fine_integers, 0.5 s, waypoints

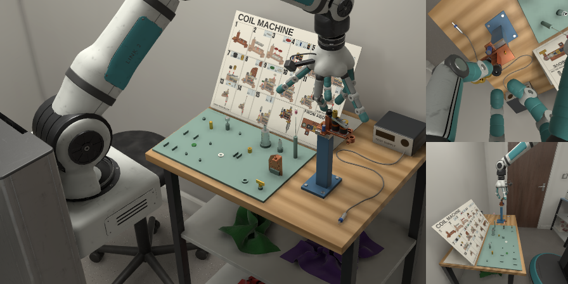R 671 -120 260, 0 0 -100, 99 14 0, 28, tips 0 -22 147, 113 -37 129, 13 17 146, -13 18 146, -109 -35 132. Base. Camera -444 -944 1162, 54 60 -59, 71 -70 -6
67131,-11997,26011,20611,23647,9,2779,0,-2214,14692,11301,-3694,12896,1280,1738,14623,-1290,1777,14641,-10931,-3520,13248,0,0,0

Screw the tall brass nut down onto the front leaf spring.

66556,-14231,25710,20686,23587,5,2802,0,-2222,14692,11222,-3616,12939,1293,1744,14620,-1291,1791,14638,-11366,-3662,12810,1,1,-3
